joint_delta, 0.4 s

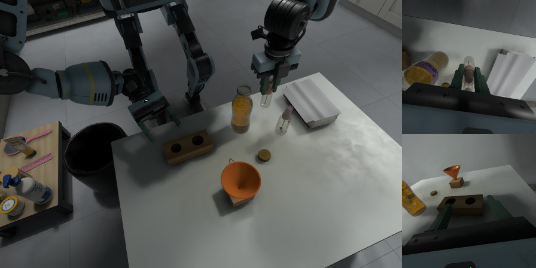R joints 91 32 -124 109 -48 -85 -61, 468 -104 63, 95 25 -21, 25 -97 0, 80. L joints 111 49 -95 112 70 -77 -118, 479 223 108, -1 0 -100, 8 100 0, 23. Torso joints 163. Base. Camera 862 -95 565, -56 14 -82, 35 93 -8

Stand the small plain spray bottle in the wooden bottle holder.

L525425515615506418582490 B500500500
